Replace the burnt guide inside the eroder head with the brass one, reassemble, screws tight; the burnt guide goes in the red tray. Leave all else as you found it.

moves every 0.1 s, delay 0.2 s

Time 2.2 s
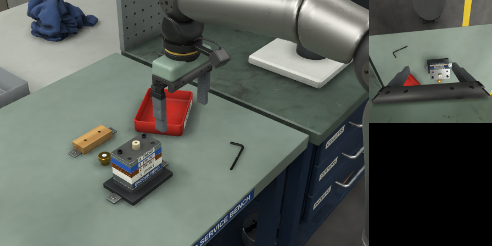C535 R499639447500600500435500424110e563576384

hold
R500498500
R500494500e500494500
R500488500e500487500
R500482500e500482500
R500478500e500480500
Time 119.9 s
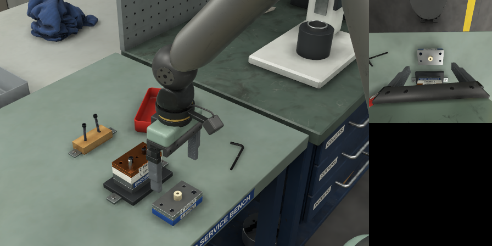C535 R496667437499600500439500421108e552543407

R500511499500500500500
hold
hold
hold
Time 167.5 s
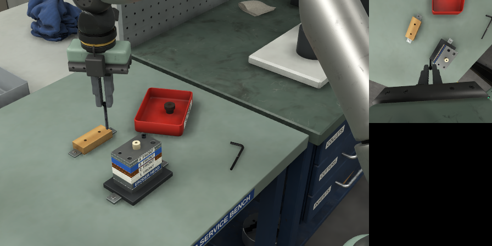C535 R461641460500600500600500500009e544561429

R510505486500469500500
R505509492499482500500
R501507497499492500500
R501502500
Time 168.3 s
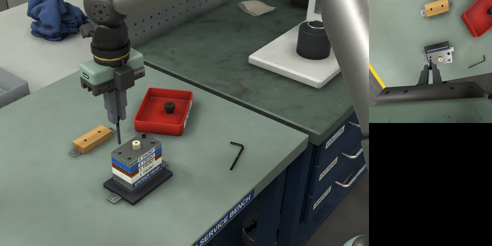C535 R467644451500600499575501566009e552559431

hold
R499506500501500500509
R499511501502500501500
R500511501
R501509501
R500508500500500500509
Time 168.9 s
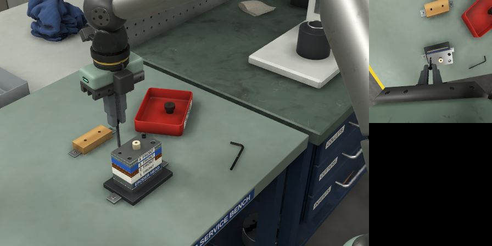C535 R467646451499600501575500566009e551559432

R499508500
R500508500
R500508500
hold
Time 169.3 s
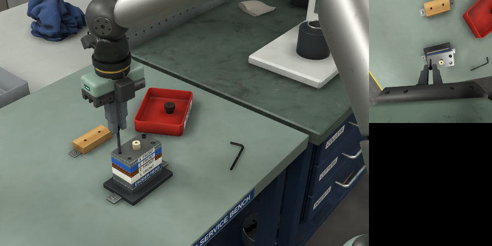C535 R467650451499600501575500566010e551560432

R500501500
hold
R500500500
hold
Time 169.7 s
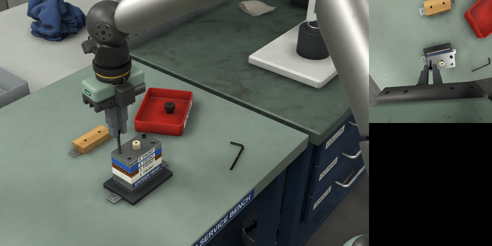C535 R467652451499600501575500566010e550561433

hold
R500506500
R500512500
R500514500
R500514500
R500514499
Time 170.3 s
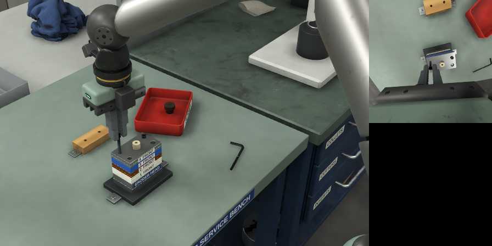C535 R467655451499600501575500566010e550562434

R500514499
R500511500
R500508500499500499500
hold
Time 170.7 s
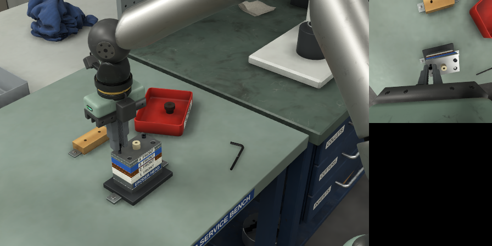C535 R467661451499600501575500566010e548564435

R500501500
R500501500
hold
hold
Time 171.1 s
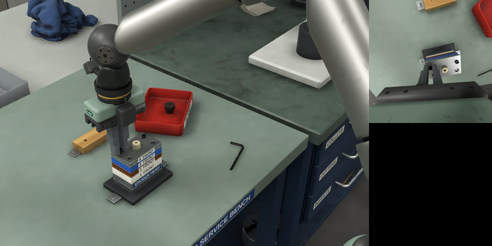C535 R467663451500600500575500566010e547565436

R500501500500525500490
R500501500500550500500
R500501500500558500500
R500501500500558500500
R500501500500558500500
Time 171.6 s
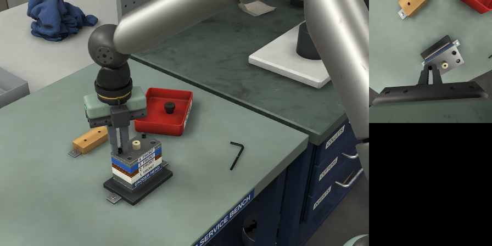C535 R467663451500600500597500523009e546563433

R500501500500558500500
R499501500500558499500e491494487
R499501500500558499500
R499501500500559500500
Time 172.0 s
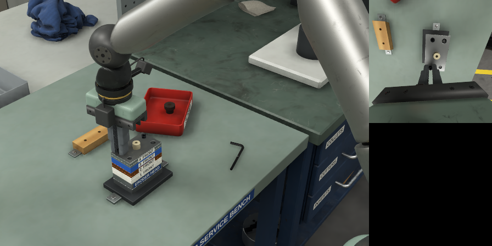C535 R467663451500600500579500438009e541559425

R499501500500559500500
R499501500500558500500
R499501500500558500500
R499501500501558500500
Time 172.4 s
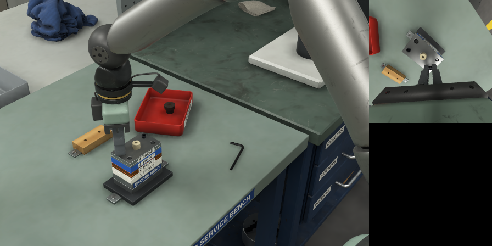C535 R467663451500600500501500400009e537556419

R499501500501558500500
R499501501500558500500
R499501501500558500500
R499501501500559500500
